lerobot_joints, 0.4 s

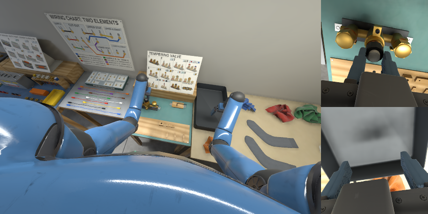R joints 18 20 87 0 -107 -18, 530 -360 142, 0 0 -100, 0 -100 0, 94. L joints 2 24 79 0 -103 -1, 580 229 134, 0 0 -100, 0 -100 0, 32. Torso joints 758. Base. Head 11 60. Camera 95 12 882, 49 9 -87, 19 -98 0
{"right_j1.pos": 17.8, "right_j2.pos": 20.0, "right_j3.pos": 86.8, "right_j4.pos": 0.1, "right_j5.pos": -107.0, "right_j6.pos": -18.0, "right_grip.pos": 100, "left_j1.pos": 1.6, "left_j2.pos": 24.0, "left_j3.pos": 79.1, "left_j4.pos": 0.0, "left_j5.pos": -103.0, "left_j6.pos": -1.4, "left_grip.pos": 34, "t1.pos": 758.2, "forward.pos": 0.0, "left.pos": 0.0, "turn_left.pos": 0.0, "pan.pos": 10.8, "tilt.pos": 60.2}

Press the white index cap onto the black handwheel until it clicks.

{"right_j1.pos": 17.8, "right_j2.pos": 20.0, "right_j3.pos": 86.8, "right_j4.pos": 0.1, "right_j5.pos": -107.0, "right_j6.pos": -18.0, "right_grip.pos": 100, "left_j1.pos": 1.5, "left_j2.pos": 24.1, "left_j3.pos": 80.4, "left_j4.pos": 0.0, "left_j5.pos": -104.5, "left_j6.pos": -1.3, "left_grip.pos": 34, "t1.pos": 758.2, "forward.pos": -0.1, "left.pos": 0.0, "turn_left.pos": 0.0, "pan.pos": 10.7, "tilt.pos": 60.2}
